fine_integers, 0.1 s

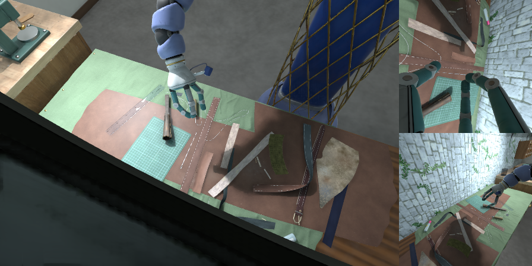R 663 -440 169, 51 49 -71, 86 -27 43, 35, tips 0 -60 147, 8 4 147, -7 4 147. Camera 974 -238 775, -38 -22 -90, -41 91 -5
66339,-44032,16922,-21684,-18658,-11814,3531,0,-5972,14668,750,427,14684,-747,427,14683

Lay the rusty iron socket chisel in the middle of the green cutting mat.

65067,-49349,15543,-23480,-15753,-12433,3430,0,-5960,14669,676,403,14651,-676,403,14651
